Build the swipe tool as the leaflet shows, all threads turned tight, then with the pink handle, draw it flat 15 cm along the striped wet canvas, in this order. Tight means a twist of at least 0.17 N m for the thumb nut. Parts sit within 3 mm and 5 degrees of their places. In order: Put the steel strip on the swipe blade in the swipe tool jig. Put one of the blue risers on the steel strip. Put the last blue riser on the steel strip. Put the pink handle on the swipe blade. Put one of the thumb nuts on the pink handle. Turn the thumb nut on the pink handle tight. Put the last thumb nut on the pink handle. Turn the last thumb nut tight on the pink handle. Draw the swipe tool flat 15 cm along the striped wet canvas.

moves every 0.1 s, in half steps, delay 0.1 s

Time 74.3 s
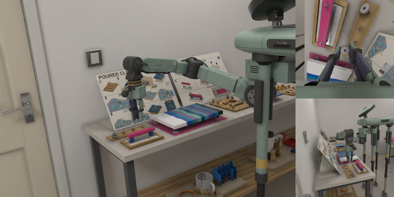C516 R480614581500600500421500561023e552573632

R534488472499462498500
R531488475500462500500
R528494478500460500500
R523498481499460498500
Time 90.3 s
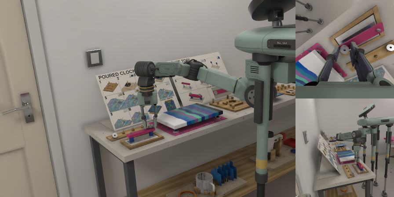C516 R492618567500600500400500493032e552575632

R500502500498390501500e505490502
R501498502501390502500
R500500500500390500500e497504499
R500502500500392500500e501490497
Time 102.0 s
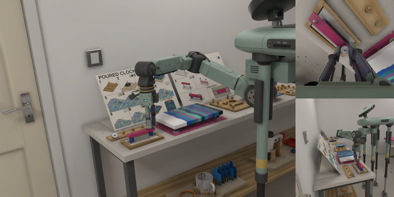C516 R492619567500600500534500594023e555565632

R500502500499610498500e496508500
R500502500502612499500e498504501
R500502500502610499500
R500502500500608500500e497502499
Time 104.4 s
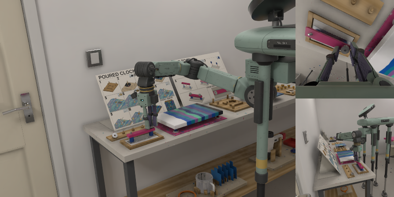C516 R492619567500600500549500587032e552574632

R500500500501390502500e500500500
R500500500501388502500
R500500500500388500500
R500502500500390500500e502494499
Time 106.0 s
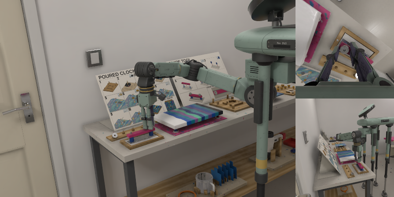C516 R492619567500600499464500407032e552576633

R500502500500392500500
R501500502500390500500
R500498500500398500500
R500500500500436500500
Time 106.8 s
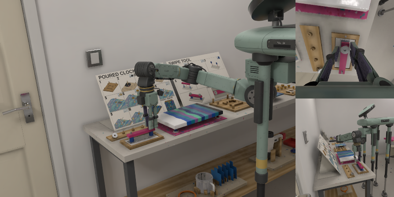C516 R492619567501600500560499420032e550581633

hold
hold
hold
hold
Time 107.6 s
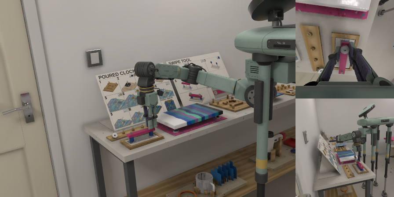C516 R492619567501600500560499420023e550581633

R500500500500546500500
R500500500500592500500
R500500500500606500500
R500500500500608500500
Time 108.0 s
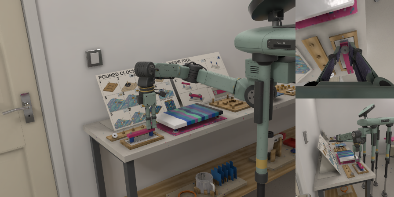C516 R492619567500600499521499402023e551579633

R500500500500610500500
R500500500502610499500
R500500500500608500500
R500500500500612500500
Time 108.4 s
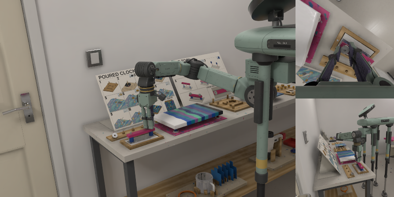C516 R492619567500600500443500417023e552574633

R500500500499608498500
R500500500499610498500
R500500500501608497500e510464492
R500500500501610497500e504480494
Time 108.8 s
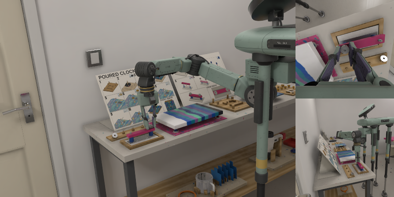C516 R492619567500600499401500484023e554569632

R500500500500610500500e499498498
R500502500500608500500e500500500
R500500500499608498500e498506501
R500500500499610498500
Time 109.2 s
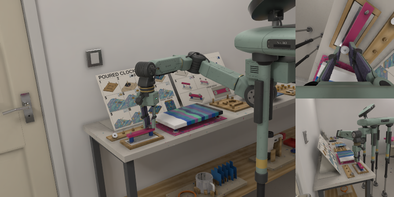C516 R492619567500600500420500560023e555566632

R500500500499610498500e497504499
R500502500500606500500e498504501
R500502500500610500500
R500500500500604500500e498504501
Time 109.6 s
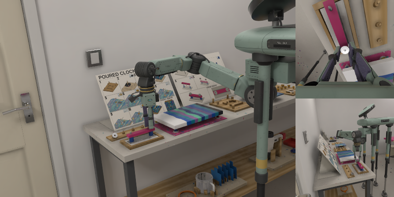C516 R492619567500600500489500599023e555566632

R500500500500574500500
R498500501500542500500e496508500
R500500500500526500500
R500500500498524501500
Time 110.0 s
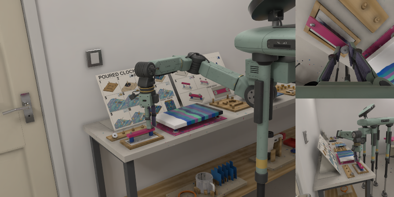C516 R492619567500600500537500593023e555567632

R500500500498524501500
R500500500500522500500
R500500500500522500500
R500500500500524500500
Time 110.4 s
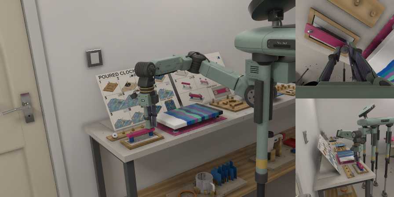C516 R492619567500600500552500586023e555566631

R500500500500524500500
R500500500500524500500e497510503
R500500500498524501500e494524507
R498500501498524501500
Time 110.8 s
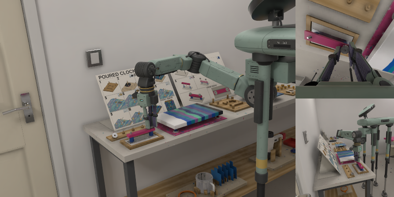C516 R492619567500600500566500575023e555565631

R498500501500524500500
R500500500500522500500
R500500500500518500500
R501500502500512500500
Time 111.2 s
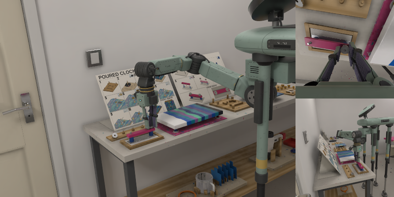C516 R492619567500600500577500564023e555566631

R501500502500510500500
R500500500500510500500
R498500501500510500500
R498500501500508500500
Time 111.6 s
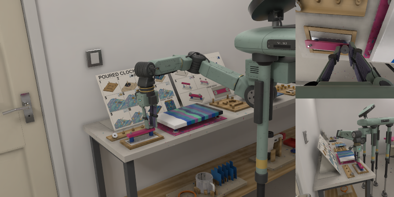C516 R492619567500600500581500558023e555566631

R499500503500508500500
R499500503501510502500
R498502501501510502500
R500500500500510500500
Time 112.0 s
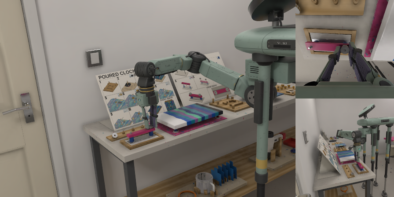C516 R492619567500600500584500554023e555565631

R498500501500510500500
R499500503500510500500
R499502503501510502500
R500500500500498500500
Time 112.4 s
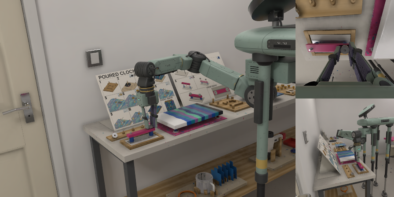C516 R492619567501600499587500549023e555565631

hold
hold
hold
hold
R500500500500498500513
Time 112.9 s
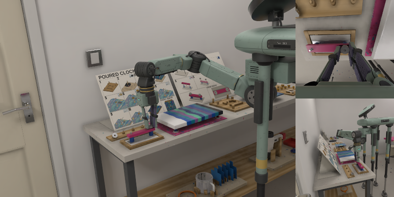C516 R492619567500600500587500550023e556565631

hold
hold
hold
hold
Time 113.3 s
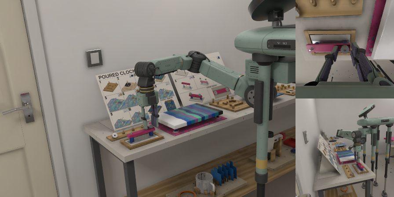C516 R492619567500600500586500550036e556565631

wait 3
R499492498
R496484500500500500510
R483474500503502501500
R465468503503504503500
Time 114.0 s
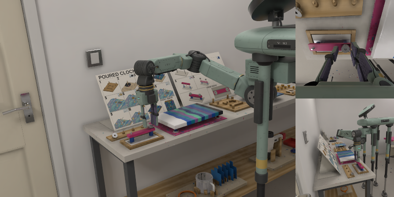C516 R491617567500600500586500550039e555564631

R444468505507506508500
R425474505511508511500
R406488506514510514500
R398504507517512515500
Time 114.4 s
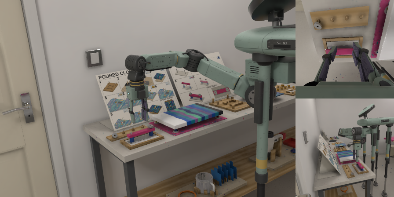C516 R478611568495600506589502546046e551561623

R397518510517510515500
R409524507514508514500
R427526507509506512500
R446524504505504509500
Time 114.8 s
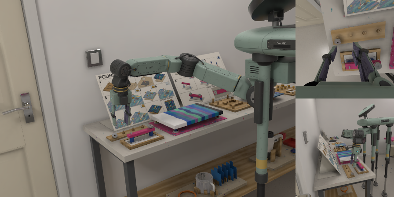C516 R458614570487598516592505540046e542564609

R469518503
R485512501501502504500
hold
R498504501501500502500
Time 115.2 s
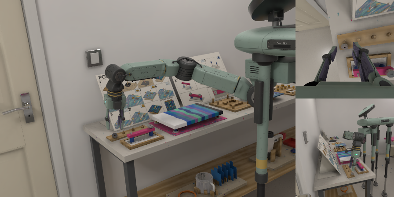C516 R452618570485597518592507538046e539567604

R500500500
hold
hold
hold
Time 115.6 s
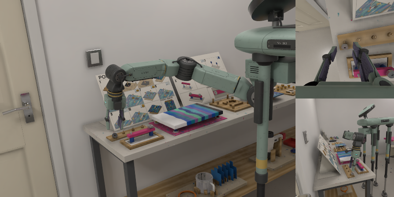C516 R452618570484597519592508539046e539567604

R500508500500500500488
R499516498502500499500
R497528499
R497534499
R498534501
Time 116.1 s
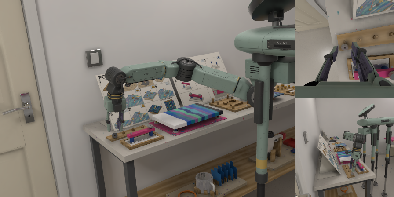C516 R452621570485597519592507539035e538569604

R498528501503500501500
R498518501
R499510498500500500500
hold
